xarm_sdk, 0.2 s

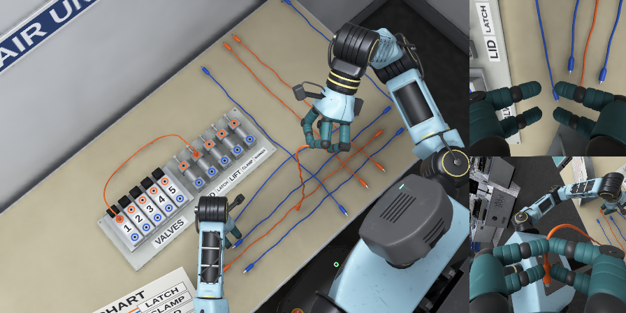R 292 -32 605, -23 74 -63, 65 -36 -67, 0, tips 19 -4 107, 19 6 109, -19 9 107, -19 -10 107. L 441 139 93, 0 -2 -100, -99 15 0, 13, tips 19 15 109, 19 -15 109, -19 -15 109, -19 14 109. Base. Camera 133 336 1703, 24 -22 -94, -77 -64 -4
right.set_servo_cartesian([292.2, -31.9, 604.7, -133.1, -23.8, 38.1])
right.set_gripper_position(0)
right.move_thumb(18.6, -4.5, 107.0)
right.move_index(18.6, 6.3, 108.9)
right.move_middle(-18.6, 9.3, 107.2)
right.move_ring(-18.6, -10.5, 107.4)
left.set_servo_cartesian([440.7, 139.1, 93.4, 180.0, -1.0, -98.6])
left.set_gripper_position(100)
left.move_thumb(18.6, 14.6, 108.7)
left.move_index(18.6, -14.8, 108.8)
left.move_middle(-18.6, -14.6, 109.2)
left.move_ring(-18.6, 14.3, 109.0)
base.move(0.0, 0.0, 0.0)

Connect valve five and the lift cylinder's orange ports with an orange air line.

right.set_servo_cartesian([297.9, -32.1, 602.7, -117.7, -22.3, 34.7])
right.move_thumb(18.6, 6.1, 97.3)
right.move_index(18.6, -11.9, 90.3)
right.move_middle(-18.6, -6.7, 92.5)
right.move_ring(-18.6, 6.4, 92.0)
left.set_servo_cartesian([441.0, 139.2, 93.3, 180.0, -1.0, -98.6])
left.set_gripper_position(103)
left.move_thumb(18.6, 15.3, 108.9)
left.move_index(18.6, -14.7, 108.9)
left.move_middle(-18.6, -15.0, 108.4)
left.move_ring(-18.6, 14.5, 108.6)
base.move(-0.2, 0.0, 0.0)
